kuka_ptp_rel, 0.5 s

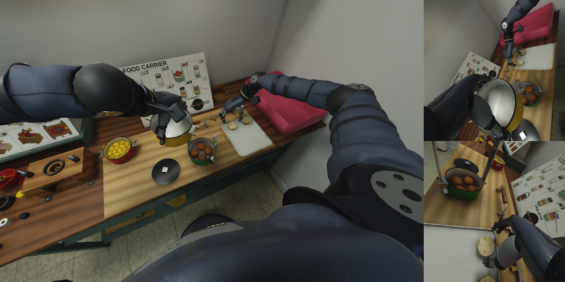R joints 74 52 -92 73 116 -59 -58, 558 -286 70, -15 -4 -99, 35 93 -9, 64, tips 15 7 124, 24 86 126, 6 86 125, -10 40 66, -22 39 59. L joints 109 30 -95 128 70 -68 65, 422 -7 293, 5 3 -100, -78 62 -2, 96, tips 15 20 119, 21 -114 119, 4 -114 122, -13 -110 120, -27 -103 103. Torso joints 779. Head -19 56. Camera 119 -24 618, 53 -18 -83, -33 -95 0

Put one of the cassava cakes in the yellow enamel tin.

R: PTP_REL {A1 -0.02, A2 -0.38, A3 0.18, A4 -1.04, A5 0.40, A6 -0.69, A7 -0.36}
R: GRIP(64.3)
L: PTP_REL {A1 -3.44, A2 -10.33, A3 -0.44, A4 -11.01, A5 0.37, A6 7.09, A7 -12.38}
